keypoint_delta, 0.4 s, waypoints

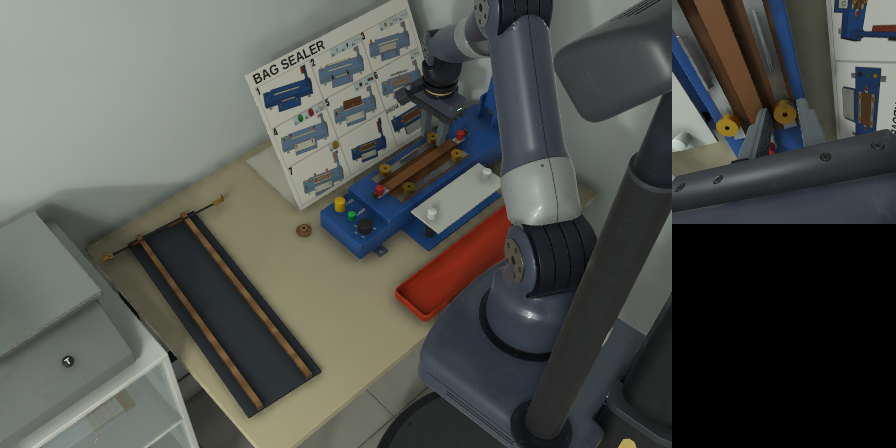R 199 1098 1174, 0 100 0, -69 0 73, 31. Base. Camera 1185, 0 76 65, 100 0 0

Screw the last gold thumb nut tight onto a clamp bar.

R500500500492500511507500489
